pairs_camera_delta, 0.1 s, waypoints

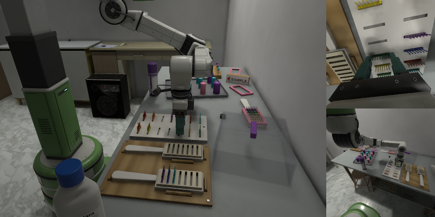R 64 69 818, 3 89 45, 15 -45 88, 54. Base. Camera 1314, -3 -89 -45

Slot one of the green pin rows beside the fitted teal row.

position x=+1 y=+0 z=+0 rotation rx=+0.0 ry=+0.0 rz=+0.0 grip=-15 | base forward=+0 left=+0 turn_left=+0.0
